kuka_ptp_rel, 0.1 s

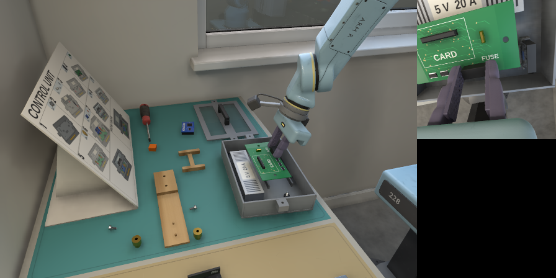R joints 16 28 -21 132 75 22 69, 436 -206 85, 34 -3 -94, -8 -100 0, 27. Torso joints 516. Base. Camera 739 308 495, -21 -80 -57, -97 25 1

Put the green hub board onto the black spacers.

PTP_REL {A1 -0.09, A2 0.04, A3 0.44, A4 2.17, A5 8.27, A6 -0.71, A7 -7.72}
GRIP(21.8)
